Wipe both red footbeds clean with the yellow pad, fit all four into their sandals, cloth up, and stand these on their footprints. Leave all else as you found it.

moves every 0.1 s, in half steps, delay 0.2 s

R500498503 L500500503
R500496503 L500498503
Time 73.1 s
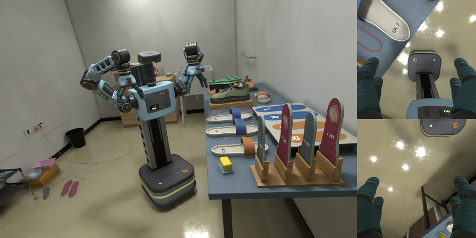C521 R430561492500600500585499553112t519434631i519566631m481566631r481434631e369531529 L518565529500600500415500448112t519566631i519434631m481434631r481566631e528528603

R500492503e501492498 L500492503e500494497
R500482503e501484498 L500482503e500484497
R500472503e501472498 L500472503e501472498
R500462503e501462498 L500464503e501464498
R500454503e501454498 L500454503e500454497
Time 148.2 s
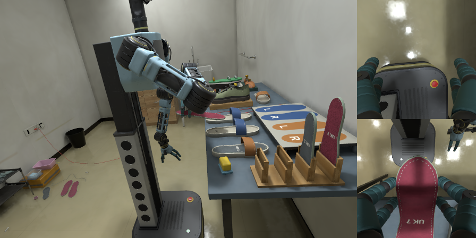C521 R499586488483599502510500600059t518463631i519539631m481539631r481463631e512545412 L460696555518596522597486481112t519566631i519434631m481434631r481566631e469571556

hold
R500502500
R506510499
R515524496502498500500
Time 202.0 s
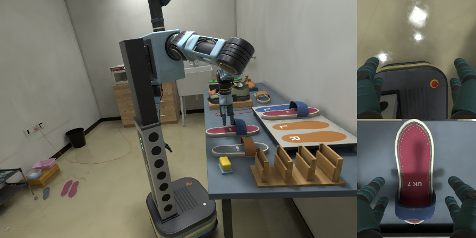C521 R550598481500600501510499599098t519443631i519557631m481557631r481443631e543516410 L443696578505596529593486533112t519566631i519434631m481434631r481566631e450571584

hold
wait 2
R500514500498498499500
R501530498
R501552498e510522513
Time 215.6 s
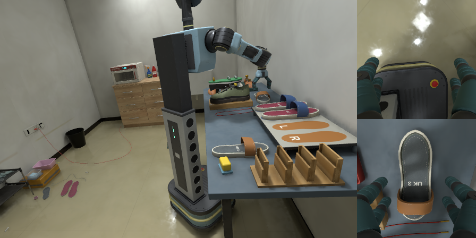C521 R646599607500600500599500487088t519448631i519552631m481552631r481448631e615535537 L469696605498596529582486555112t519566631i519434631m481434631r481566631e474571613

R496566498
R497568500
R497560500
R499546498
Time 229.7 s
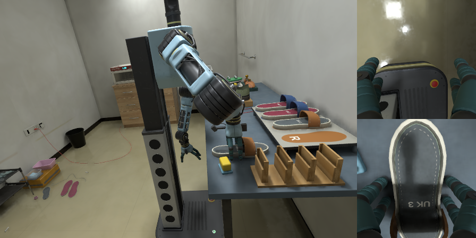C521 R546616432500600500514500599089t518447631i519552631m481552631r481447631e520536364 L497696549518596523597486482112t519566631i519434631m481434631r481566631e506571551

R498498500
hold
Rt500505500i500495500m500495500r500505500
Rt500511500i500489500m500489500r500511500
R498498502t500511500i500489500m500489500r500511500
Rt500511500i500489500m500489500r500511500
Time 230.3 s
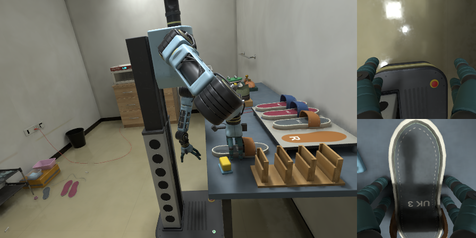C521 R546616432500600500514500599080t518452631i519549631m481548631r481451631e519536364 L497696549518596523597486482112t519566631i519434631m481434631r481566631e506571551

Rt500511500i500489500m500501500r500511500
Rt500502500i500497500m500497500r500503500
Rt500505499i500491499m500489499r500509499
Rt500508499i500483499m500480499r500515499
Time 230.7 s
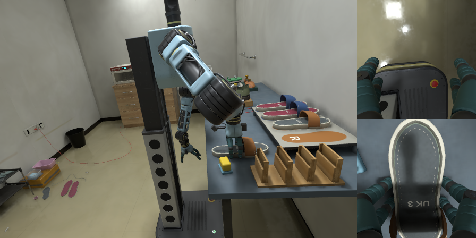C521 R546616432500600500514500599066t518460631i519543631m481545631r481459632e519536364 L497696549518596523597486482112t519566631i519434631m481434631r481566631e506571551

Rt500510499i500482498m500480498
Rm500482499r500516499
hold
R500488500i500484499
R500468500
R504440501
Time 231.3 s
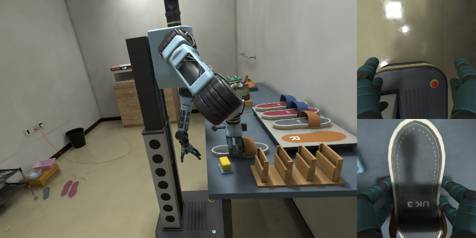C521 R546615432500600500514500599065t518460631i519541631m481542631r481458631e519536364 L497696549518596523597486482112t519566631i519434631m481434631r481566631e506571551

R512412500e510464485
R535400497
R569402495
R602414492498502500500
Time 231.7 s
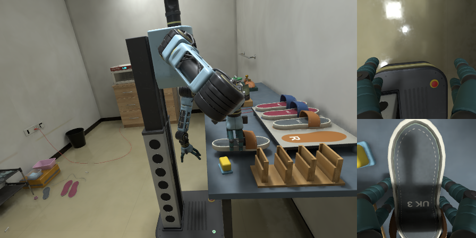C521 R548603432500600500514500599065t518460631i519541631m481542631r481458631e521531362 L497696549518596523597486482112t519566631i519434631m481434631r481566631e506571551

R627424489
R639436489
R645450490
R647468490
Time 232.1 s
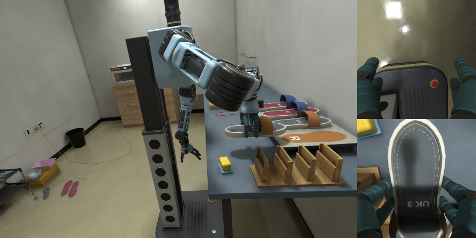C521 R568590430500600500515501599065t518460631i519541631m481543631r481458631e529528365 L497696549518596523597486482112t519566631i519434631m481434631r481566631e506571551

R649488488
R649508486500502498500e569498558
R649526486
R645542488
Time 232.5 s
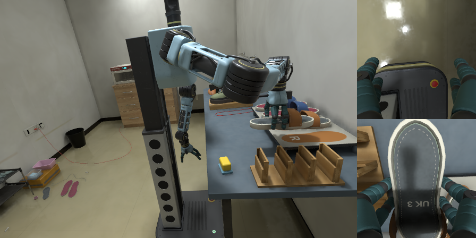C521 R593587428499600500515500599065t518460631i519541631m481543631r481458631e541527373 L497696549518596523597486482112t519566631i519434631m481434631r481566631e506571551

R635552488
R604558490
R562562492
R527558496
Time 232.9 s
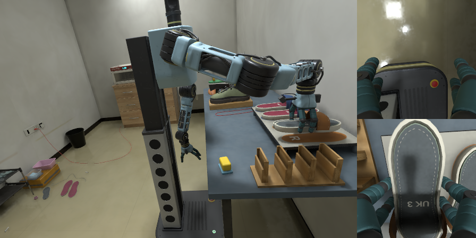C521 R617595426498600501515500599065t518460631i519541631m481543631r481458631e552529387 L497696549518596523597486482112t519566631i519434631m481434631r481566631e506571551

R506544497
R498526498
hold
hold
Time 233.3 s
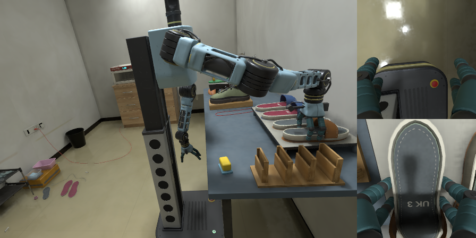C521 R620603426499600500516500599065t518460631i519541631m481543631r481458631e553531392 L497696549518596523597486482112t519566631i519434631m481434631r481566631e506571551

R498500500
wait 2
R498498500t500505500i500492500m500491500r500508500
R498496500t500499500i500500501m500499500r500499500
R498494500t500498500i500502500m500502500r500498500
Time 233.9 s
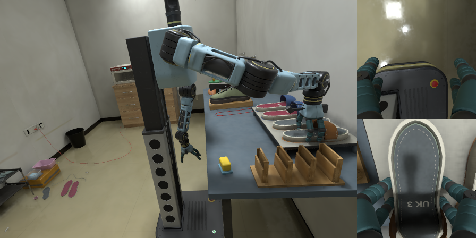C521 R620603426500600500515500599067t518459631i519542631m481543631r481458631e553532392 L497696549518596523597486482112t519566631i519434631m481434631r481566631e506571551

Rt500496500i500504500m500504500r500496500
Rt500491500i500508500m500508500r500492500
Rm500508500
Rt500495500m500504500r500496500
hold
